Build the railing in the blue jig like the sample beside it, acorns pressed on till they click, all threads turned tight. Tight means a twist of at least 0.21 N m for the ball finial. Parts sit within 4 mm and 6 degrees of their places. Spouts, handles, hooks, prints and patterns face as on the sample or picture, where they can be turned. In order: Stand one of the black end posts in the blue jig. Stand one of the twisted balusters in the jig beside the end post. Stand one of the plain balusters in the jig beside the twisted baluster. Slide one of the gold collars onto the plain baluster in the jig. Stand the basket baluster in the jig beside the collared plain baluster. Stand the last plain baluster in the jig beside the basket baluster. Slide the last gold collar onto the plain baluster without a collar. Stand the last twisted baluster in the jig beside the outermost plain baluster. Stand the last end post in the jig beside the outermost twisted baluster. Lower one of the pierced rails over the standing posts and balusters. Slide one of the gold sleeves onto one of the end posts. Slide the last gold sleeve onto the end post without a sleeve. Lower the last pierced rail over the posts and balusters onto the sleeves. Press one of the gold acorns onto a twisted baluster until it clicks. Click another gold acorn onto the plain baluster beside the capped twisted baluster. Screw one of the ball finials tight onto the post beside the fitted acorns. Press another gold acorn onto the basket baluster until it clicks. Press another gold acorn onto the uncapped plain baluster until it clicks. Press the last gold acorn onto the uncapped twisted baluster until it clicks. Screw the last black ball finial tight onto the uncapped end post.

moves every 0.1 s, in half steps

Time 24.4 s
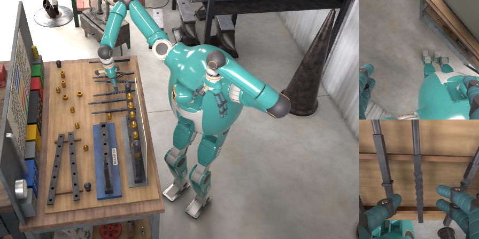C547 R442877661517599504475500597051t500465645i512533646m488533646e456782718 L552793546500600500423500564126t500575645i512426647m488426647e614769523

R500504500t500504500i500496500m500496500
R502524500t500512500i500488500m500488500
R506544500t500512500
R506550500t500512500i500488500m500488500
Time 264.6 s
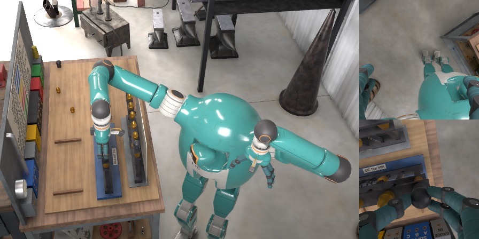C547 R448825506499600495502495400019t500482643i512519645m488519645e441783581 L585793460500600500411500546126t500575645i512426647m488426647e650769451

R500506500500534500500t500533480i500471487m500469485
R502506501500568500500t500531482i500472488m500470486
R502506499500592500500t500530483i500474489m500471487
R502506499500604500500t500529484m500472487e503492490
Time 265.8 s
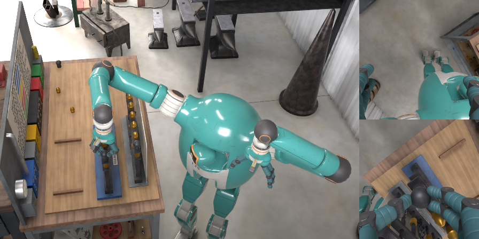C547 R449825505496600503412495547019t500482643i512519645m488519646e442780576 L585793460500600500411500546126t500575645i512426647m488426647e650769451

R499506498498610499500
R497506497500610500500
R496506499500612500500
R496506499498612499500
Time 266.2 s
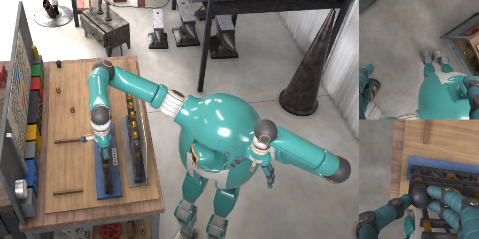C547 R448825504499600505474495596019t500482643i512519645m488519646e442779575 L585793460500600500411500546126t500575645i512426647m488426647e650769450

R496506501498612499500e504494507
R496506501498612499500
R498506501498610499500t500526487i500477491m500475490
R497506503500612500500
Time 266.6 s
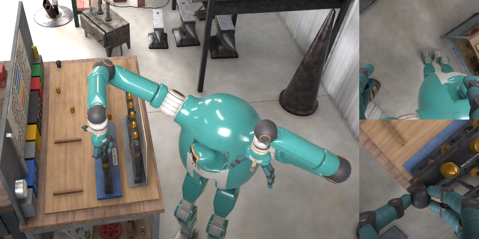C547 R448825505503600503553495584019t500482643i512519645m488518646e442778576 L585793460500600500411500546126t500575645i512426647m488426647e650769451

R497506503500612500500
R497506503498610499500
R497506503498610499500i500479492m500477491
R499506504500612500500t500525488e503500518
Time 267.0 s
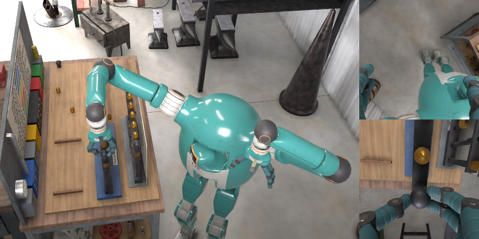C547 R448825505505600499598495519020t500482643i512518645m488518646e442779579 L585793460500600500411500546126t500575645i512426647m488426647e650769451

R499506504500612500500i500480492
R501506504500612500500t500524488m500478491
R501506504500612500500t500524489i500480493
R501506502500608500500
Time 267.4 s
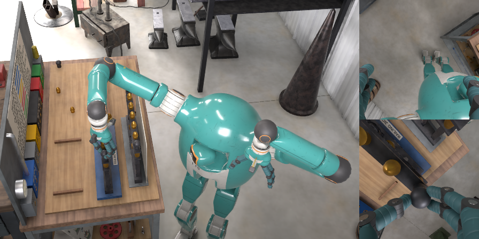C547 R448825506503600496580495440020t500482643i512519645m488518646e443780581 L585793460500600500411500546126t500575645i512426647m488426647e650769451

R501506502500600500500
R501506502500584500500e504496507
R501506502500550500500t500523490i500481493m500479492
R499506502500520500500t500522490i500482493m500480492
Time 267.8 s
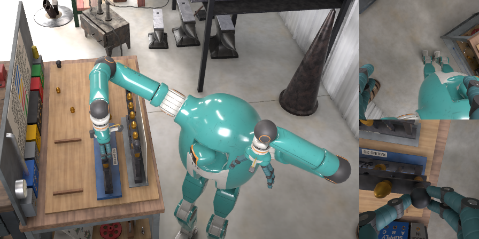C547 R448825506501600494534495406020t500482643i512519645m488518646e443779582 L585793460500600500411500546126t500575645i512426647m488426647e650770450

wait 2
Rt500517493i500487495m500485494
R500504500t500506498i500495499m500495499
Rt500499500i500501500m500501500
R500504500500494500500t500498500i500502500m500502500
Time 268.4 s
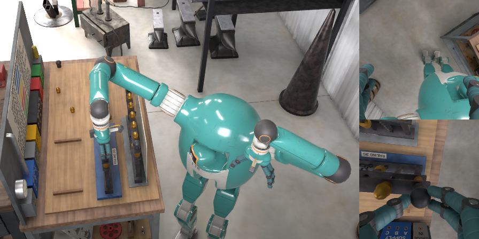C547 R448825506501600494532494406023t500480644i512520646m488520646e443779582 L585793460500600500411500546126t500575645i512426647m488426647e650769450

R499504502502466501500t500498500i500502500m500502500
R498504501502434501500
R496504499502410501500
R497502497500398500500
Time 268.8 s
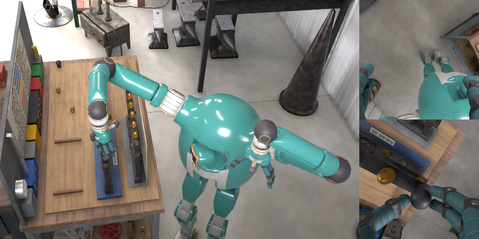C547 R448825506503600496576495435027t500478644i512522646m488522647e443780582 L585793460500600500411500546126t500575645i512426647m488426647e650769450

R499500498500392500500
R499500498502390501500e501492490
R499500496502390501500
R501500496500390500500m500499499
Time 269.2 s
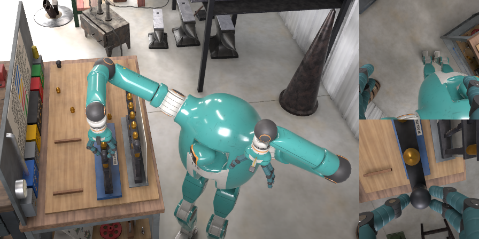C547 R447825505505600499600495501027t500478644i512522646m488522647e443779579 L585793460500600500411500546126t500575645i512426647m488426647e650769451

R501502498502390501500
R501500496502392501500m500499499
R503500497500390500500e502492486
R502502499500390500500
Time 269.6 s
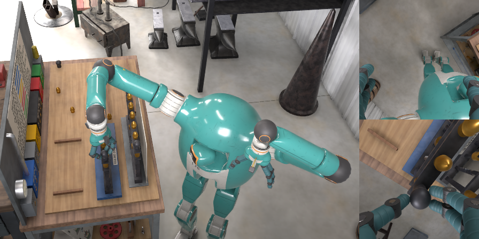C547 R448825505504600503559495581027t500478644i512522646m488522646e442778577 L585793460500600500411500546126t500575645i512426647m488426647e650769451

R502500499500390500500t500500499m500499500
R502500499502390501500
R502500499502392501500
R504500499500390500500t500501500e500500500
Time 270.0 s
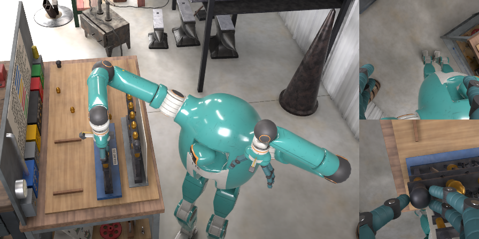C547 R448825504500600505481495598027t500478643i512522646m488521646e442779575 L585793460500600500411500546126t500575645i512426647m488426647e650769451

R504502501500390500500
R502500501500390500500
R502500501500390500500
R501500502500392500500i500498499e502500509
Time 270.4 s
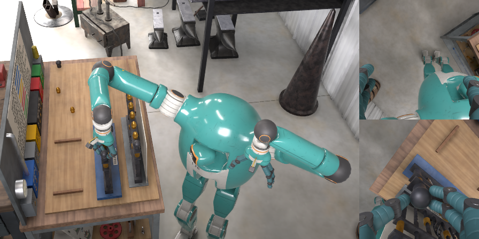C547 R449825505496600503415495552027t500478643i512523646m488521646e441780576 L585793460500600500411500546126t500575645i512426647m488426647e650769451

R501500502502392501500
R501500502502390501500m500500501
R501504502502392501500
R499502502500390500500
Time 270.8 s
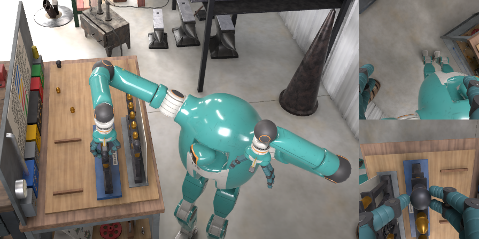C547 R449825505494600499404494473027t500478643i512522645m488522647e441781578 L585793460500600500411500546126t500575645i512426647m488426647e650769451

R499500504501392498500
R499500504502392499500
R497500503502390501500m500498499e502502513
R498500501500390500500
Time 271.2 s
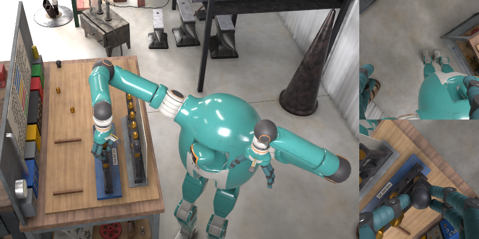C547 R449825506496600497445495416027t500478643i512522645m488522647e441782580 L585793460500600500411500546126t500575645i512426647m488426647e650769451

R498500501500402500500i500498500
R498500501500418500500
R498500501500452500500
R500500500500484500500t500500501
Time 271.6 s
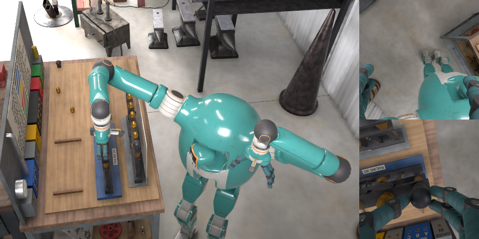C547 R448825506499600494501494400027t500478643i512523646m488521646e441783582 L585793460500600500411500546126t500575645i512426647m488426647e650769451

hold
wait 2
R502500501t500501501i500501501m500501500
R504500501t500506499i500495500m500494499
Rt500524490i500481494m500480493
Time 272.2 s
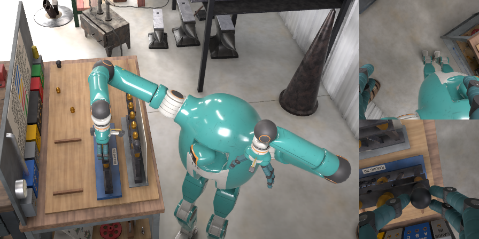C547 R449825506499600495501495400026t500479645i512523646m488521646e441783582 L585793460500600500411500546126t500575645i512426647m488426647e650769451

R502500501500504500500t500537477i500468485m500468485
R502500501500534500500t500537477
R502498501500566500500t500534480i500471487m500471487
R502498499500590500500t500531483i500473488m500473488
